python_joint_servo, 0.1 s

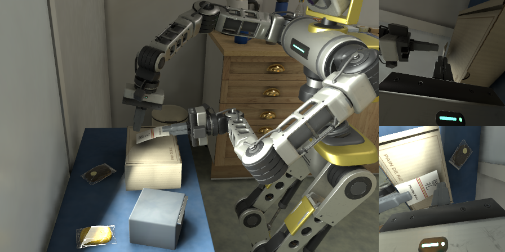R joints 99 5 -114 65 98 -67 -31, 564 -13 143, 21 0 -98, 98 0 21, 0. L joints 50 14 -97 103 -34 -93 6, 477 -11 127, 99 0 -12, -12 0 -99, 0. Torso joints 390. Base. Camera 554 926 625, -14 -88 -45, -99 13 4
right.servo_j([1.729, 0.085, -1.992, 1.126, 1.714, -1.165, -0.548])
right.gripper.move(0.000)
left.servo_j([0.876, 0.241, -1.692, 1.795, -0.602, -1.623, 0.107])
left.gripper.move(0.000)
torso.move(0.390)
base.move(0.000, 0.000, 0.000)

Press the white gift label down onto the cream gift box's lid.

left.servo_j([0.875, 0.242, -1.693, 1.791, -0.604, -1.617, 0.112])
